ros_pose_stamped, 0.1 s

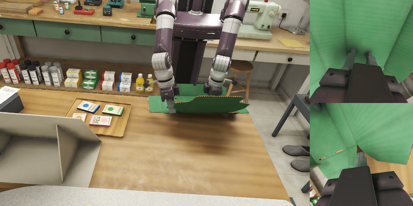R 630 -144 875, 13 30 -95, 99 -13 9, 0. L 528 43 835, 0 0 -100, -100 -1 0, 36. Base. Camera 1343 -243 1473, -78 2 -62, -3 100 7
right_pose: {position: {x: 0.6299, y: -0.1440, z: 0.8750}, orientation: {x: -0.736, y: -0.656, z: -0.149, w: 0.070}}
right_gripper: {position: 0.0000}
left_pose: {position: {x: 0.5281, y: 0.0427, z: 0.8348}, orientation: {x: -0.709, y: 0.705, z: -0.001, w: 0.001}}
left_gripper: {position: 0.0360}
base: {forward: 0.0000, left: 0.0000, turn_left: 0.000}

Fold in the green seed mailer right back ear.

right_pose: {position: {x: 0.6085, y: -0.1279, z: 0.8813}, orientation: {x: -0.692, y: -0.710, z: -0.121, w: 0.037}}
left_pose: {position: {x: 0.5259, y: 0.0438, z: 0.8239}, orientation: {x: -0.709, y: 0.705, z: -0.002, w: 0.002}}
left_gripper: {position: 0.0361}
base: {forward: -0.0001, left: 0.0000, turn_left: 0.000}
